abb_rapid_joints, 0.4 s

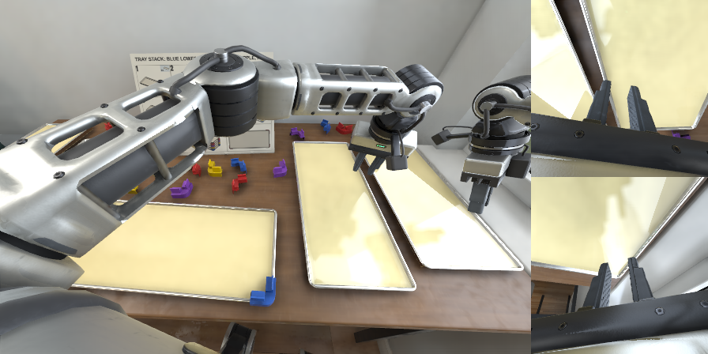R joints 103 42 -114 78 -85 101 -19, 475 -337 962, -25 -33 -91, 79 -61 0, 24. L joints 95 -11 -97 55 -93 79 -119, 522 -112 962, 23 -2 -97, 11 99 0, 24. Torso joints 406. Base. Camera 117 23 1281, 67 21 -71, 29 -96 0
T_ROB_R: MoveAbsJ [103.5,41.5,-113.5,78.3,-85.2,101.5,-19.2], vmax, fine, tool0;
T_ROB_R: g_MoveTo 24.0;
T_ROB_L: MoveAbsJ [94.7,-10.7,-97.0,55.5,-93.2,79.5,-119.3], vmax, fine, tool0;
T_ROB_L: g_MoveTo 24.0;
Set_torso [405.9];
Set_base [0.0,0.0,0.0];

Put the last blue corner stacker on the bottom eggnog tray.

T_ROB_R: MoveAbsJ [103.4,41.1,-113.5,77.9,-85.2,101.5,-19.3], vmax, fine, tool0;
T_ROB_L: MoveAbsJ [94.7,-10.4,-97.0,55.8,-93.3,79.4,-119.3], vmax, fine, tool0;
Set_base [0.3,0.1,10.8];
